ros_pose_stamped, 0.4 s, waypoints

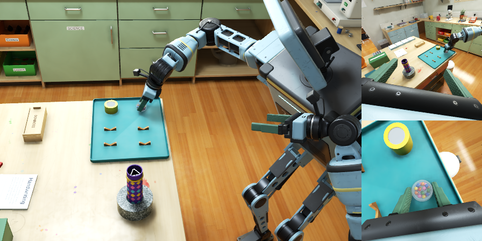R 476 -554 30, 32 -25 -91, -60 -80 1, 48. L 432 95 409, 47 -82 -32, -86 -36 -35, 110. Camera 1092 644 1091, -44 -63 -65, -85 52 6
right_pose: {position: {x: 0.4757, y: -0.5539, z: 0.0302}, orientation: {x: 0.929, y: -0.306, z: 0.196, w: 0.071}}
right_gripper: {position: 0.0478}
left_pose: {position: {x: 0.4317, y: 0.0953, z: 0.4089}, orientation: {x: 0.614, y: -0.531, z: 0.551, w: 0.193}}
left_gripper: {position: 0.1100}

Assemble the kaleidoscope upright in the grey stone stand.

right_pose: {position: {x: 0.4872, y: -0.5358, z: 0.0717}, orientation: {x: 0.935, y: -0.286, z: 0.198, w: 0.067}}
right_gripper: {position: 0.0429}
left_pose: {position: {x: 0.4316, y: 0.0953, z: 0.4090}, orientation: {x: 0.614, y: -0.531, z: 0.551, w: 0.193}}
